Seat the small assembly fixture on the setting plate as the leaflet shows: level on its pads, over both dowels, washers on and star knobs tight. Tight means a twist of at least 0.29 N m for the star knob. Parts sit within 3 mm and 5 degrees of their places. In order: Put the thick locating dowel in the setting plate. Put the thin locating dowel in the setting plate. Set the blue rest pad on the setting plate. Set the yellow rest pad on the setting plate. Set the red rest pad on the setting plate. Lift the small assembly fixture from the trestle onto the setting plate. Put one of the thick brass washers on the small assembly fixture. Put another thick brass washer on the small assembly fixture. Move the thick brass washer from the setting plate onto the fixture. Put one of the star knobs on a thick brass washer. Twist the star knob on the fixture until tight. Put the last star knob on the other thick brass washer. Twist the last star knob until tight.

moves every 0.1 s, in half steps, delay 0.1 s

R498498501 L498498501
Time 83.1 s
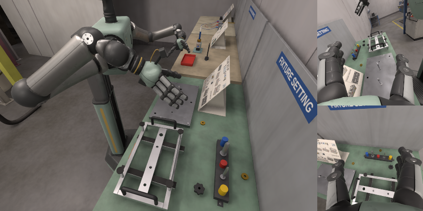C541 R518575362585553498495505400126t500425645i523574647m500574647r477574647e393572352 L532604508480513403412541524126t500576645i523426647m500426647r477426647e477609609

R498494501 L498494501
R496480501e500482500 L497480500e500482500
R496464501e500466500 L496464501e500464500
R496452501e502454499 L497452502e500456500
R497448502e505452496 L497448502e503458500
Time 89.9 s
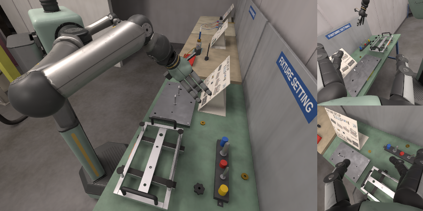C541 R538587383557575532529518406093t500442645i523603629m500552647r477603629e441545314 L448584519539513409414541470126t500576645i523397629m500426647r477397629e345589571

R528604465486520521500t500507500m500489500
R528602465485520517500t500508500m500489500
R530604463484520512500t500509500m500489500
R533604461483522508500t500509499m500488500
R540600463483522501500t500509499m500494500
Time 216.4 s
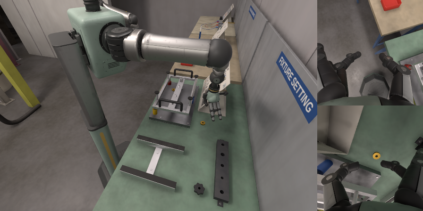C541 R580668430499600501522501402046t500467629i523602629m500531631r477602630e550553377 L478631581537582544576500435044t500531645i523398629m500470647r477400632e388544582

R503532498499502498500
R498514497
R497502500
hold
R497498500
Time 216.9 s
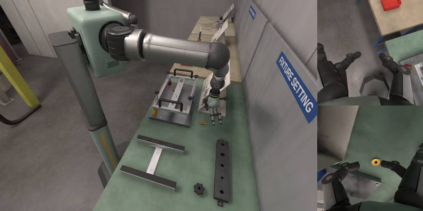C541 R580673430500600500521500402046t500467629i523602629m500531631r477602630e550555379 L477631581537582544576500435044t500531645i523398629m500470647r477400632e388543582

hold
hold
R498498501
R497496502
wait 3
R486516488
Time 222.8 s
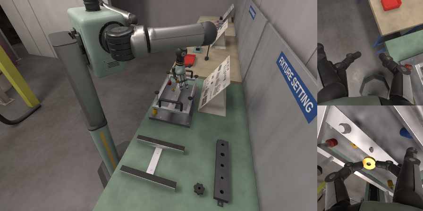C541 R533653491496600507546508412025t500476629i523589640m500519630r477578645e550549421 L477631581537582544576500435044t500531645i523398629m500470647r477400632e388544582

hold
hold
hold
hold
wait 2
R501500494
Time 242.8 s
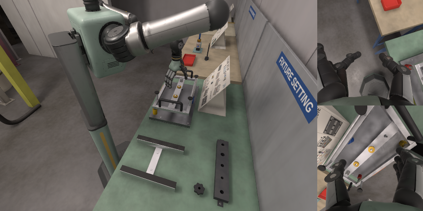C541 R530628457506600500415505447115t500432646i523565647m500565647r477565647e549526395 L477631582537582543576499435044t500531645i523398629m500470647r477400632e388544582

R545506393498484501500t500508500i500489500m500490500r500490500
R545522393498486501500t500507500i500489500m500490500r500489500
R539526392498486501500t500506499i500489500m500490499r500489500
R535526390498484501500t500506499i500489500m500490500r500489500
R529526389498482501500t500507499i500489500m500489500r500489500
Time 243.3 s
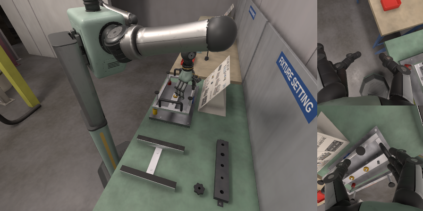C541 R542633427505600500424503435089t500443645i523549647m500550647r477549647e542536359 L478631581537582543576499435044t500531645i523398629m500470647r477400632e388544582

R525526390498482501500t500508500i500488500m500489500r500489500
R521526388498482501500t500509500i500495500m500490500r500495500
R515526388498482501500t500510500i500495500m500496500r500495500
R511526389498480501500t500510500m500497500
R509526390498480501500t500505500i500499500m500499500r500500499e415542432 Le504500499
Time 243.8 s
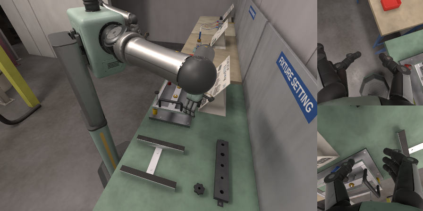C541 R549642393503600500438502421065t500456645i523538647m500538647r477538647e521552331 L478631581537582544576500435044t500531645i523398629m500470647r477400632e388544582

R511528389498482501500t500501500i500497500m500496500r500498500e419518444 Le504500499
R510526387498482501500t500501500i500499500m500499500e428494455 Le503502500
R507526387498482501500t500504500e436478462
R503524388500482500500e442472469
R498524389500482500500t500501500
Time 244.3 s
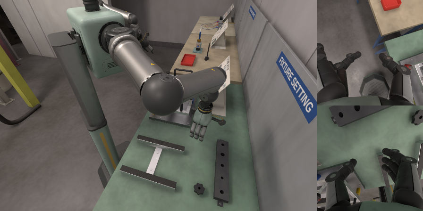C541 R551649362501600500452501412060t500459645i523537647m500537647r477537647e500551319 L478631581537582544576500435044t500531645i523398629m500470647r477400632e388544582

R493526385500484500500t500504499i500498499m500498499r500498499
R486526386498484501500t500501500i500500499m500500499r500500499
R481524387498484501500t500502500i500499500m500499500r500499500
R480524388501486502500i500501500m500501500r500501500e460496488
R478526392501488502500
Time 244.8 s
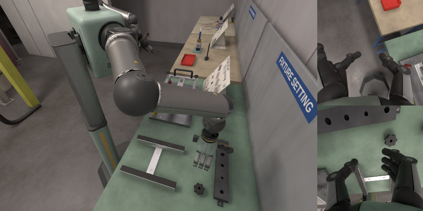C541 R548656333500600500465500406057t500461645i523536646m500536646r477536646e487547314 L478631581537582544576500435044t500531645i523398629m500470647r477400632e388544582

R480536408500490500500m500501500r500501500
R486544434499492498500
R492540468
R495528491
R498512501
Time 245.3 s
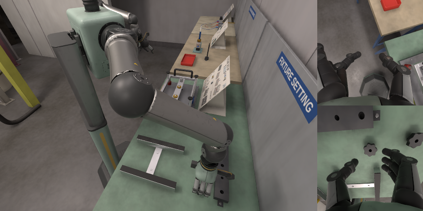C541 R546667318500600500470500405058t500461645i523537646m500537646r477537646e488548314 L478631581537582544576500435044t500531645i523398629m500470647r477400632e388545582

hold
hold
R497498500
R497502500
R500524500
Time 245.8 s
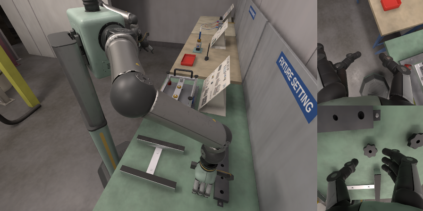C541 R546668318500600500470500405058t500461645i523537646m500537646r477537646e488548314 L477631581537582544576500435044t500531645i523398629m500470647r477400632e388545582

R500544500500498500500
R499548498
R499544498t500502499i500499500m500498500r500499500
R497538500t500505499i500495500m500495500r500495500e537500514
R497528500t500509500i500492500m500492500r500492500e537494514
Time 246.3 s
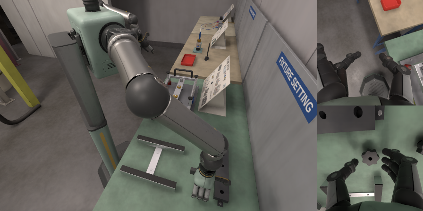C541 R546680318500600500471500404052t500464644i523534646m500534646r477535646e497550317 L478631581537582544576500435044t500531645i523398629m500470647r477400632e388544582

R494516499t500511500i500489500m500489500r500489500
Rt500511500i500489500m500489500r500488500
Rt500501500i500501500m500499500r500501500
R497498500t500508498i500500499m500496499r500500499e505494503
Rt500516495i500497498m500491497r500497498e508494504
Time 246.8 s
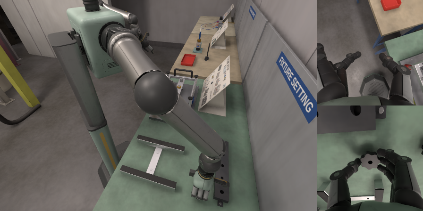C541 R546682318500600500471500404042t500470645i523527646m500530647r477527646e500549319 L477631581537582544576500435044t500531645i523398629m500470647r477400632e388544582

Rt500520494i500492498m500488497r500493498
Rt500520494i500490498m500483496r500491498
R497496500i500491499m500479495r500492499
R497486500m500478495
R497476500t500518494
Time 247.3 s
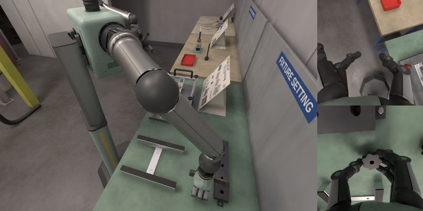C541 R546681318500600500471500404040t500474644i523522645m500532647r477521645e500549319 L478631581537582544576500435044t500531645i523398629m500470647r477400632e388545582

R496468501r500495499
R497462502
R498458501
R498462501
R498478501
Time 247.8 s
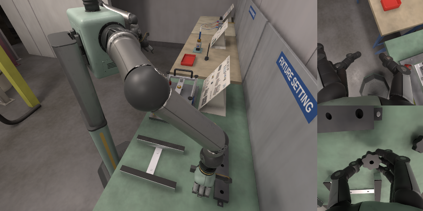C541 R546671318500600500471500404040t500474644i523521645m500531647r477521645e494545316 L478631581537582544576500435044t500531645i523398629m500470647r477400632e388545582

hold
hold
hold
hold
R496496501
R497496502
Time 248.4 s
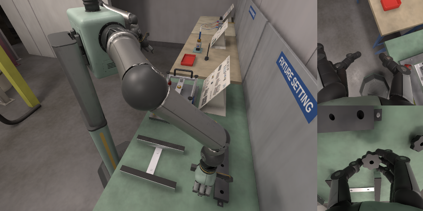C541 R546671318500600500471500404040t500474644i523521645m500531647r477521645e494544316 L478631581537582544576500435044t500531645i523398629m500470647r477400632e388545582

hold
hold
hold
R496494524500496500500
R493490552499492498500
R490484577496486495500
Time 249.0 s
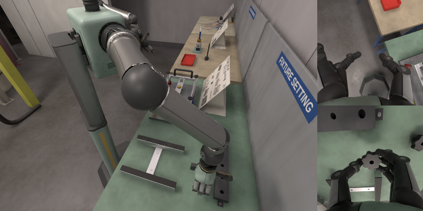C541 R545670324500600500474500403040t500474644i523521645m500531647r477521645e494544316 L478631581537582544576500435044t500531645i523398629m500470647r477400632e388545582

R491480597496482495500
R492478612495476494500e510504503
R493476613494474492500e514510504
R497472612494472489500
R499470611494472489500
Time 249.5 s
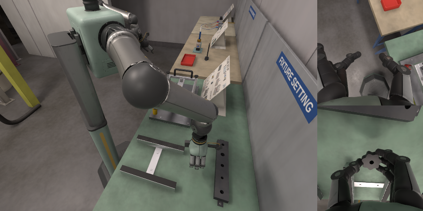C541 R544665350507600496493496400040t500474644i523521645m500531647r477521645e496544317 L478631581537582544576500435044t500531645i523398629m500470647r477400632e388545582

R502466614496470488500
R503464613496466488500
R508462609497466490500
R509460608498466491500
R511458604498466491500
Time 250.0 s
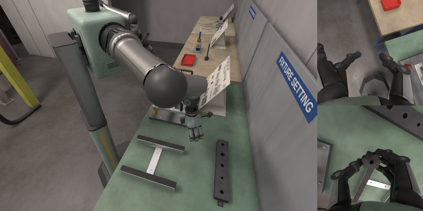C541 R546655380519598495523491403040t500474644i523521645m500531647r477521645e511549324 L478631581537582544576500435044t500531645i523398629m500470647r477400632e388545582

R515454606499464493500
R518452603501464494500
R519452600500466497500e572514565 L497498500
R518450603498464501500e577504577
R520452605497464502500
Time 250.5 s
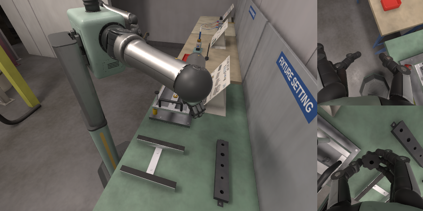C541 R551642409524597502553489416040t500474644i523521646m500531647r477521645e530554340 L478631581537582544576500435044t500531645i523398629m500470647r477400632e388544582

R512458608497464505500e572492591
R505464609496464508500e566466601 Le504500502
R498474609495462509500e560446611
R489484611493464511500e552436620
R476496611493466511500e541432634
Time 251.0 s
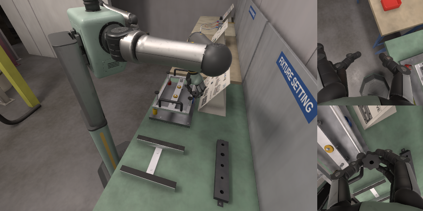C541 R552633443514599505582491444040t500474644i523521646m500531647r477521645e548544370 L478631581537582544576500435044t500531645i523398629m500470647r477400632e388544582

R468506607493468511500e526440635
R459516602493470511500t500518495i500493498e517472633
R454524596495472509500e507502625
R451528596495474507500
R451532596495476507500
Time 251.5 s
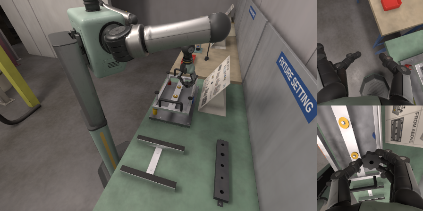C541 R542638469505600501594496467040t500473645i523521645m500531647r477521645e551537406 L477631582537582544576500435044t500531645i523398629m500470647r477400632e388544582

R457538581497480505500
R465542562498484501500
R481536531500492500500
R494526505
R501514494
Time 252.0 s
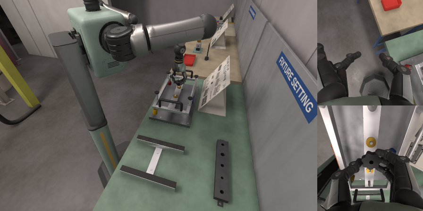C541 R533648486502600498598498481040t500473645i523521645m500531647r477521645e549544424 L477631582537582543576499435044t500531645i523398629m500470647r477400632e388544582

hold
hold
hold
R502500509
R506504521
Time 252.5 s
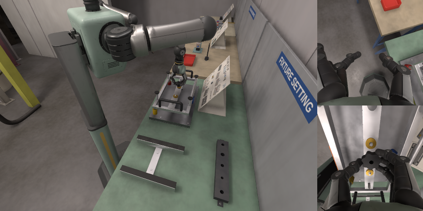C541 R534649486502600499598498481040t500473645i523521645m500531647r477521645e549544424 L477631581537582543576499435044t500531645i523398629m500470647r477400632e388544582

R508504527
R507504525499500498500
R505502516
R502502506
R500502500
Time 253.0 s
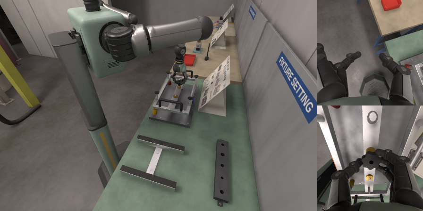C541 R536651492502600498598497481040t500473645i523521645m500531647r477521645e547545430 L477631582537582543576499435044t500531645i523398629m500470647r477400632e388544582

R499506496
R499508496
R500510497
R499510498
R499508498500508500500
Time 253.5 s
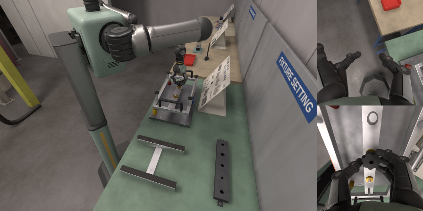C541 R536653493502600498598497481040t500473645i523521645m500531647r477521645e547547430 L477631581537582543576499435044t500531645i523398629m500470647r477400632e388544582

R499504498500548500500
R499506498500592500500
R500506500503614500500e503520500
R502504499502618499500e500508503
R502504499500618500500e498508504 Le503502500
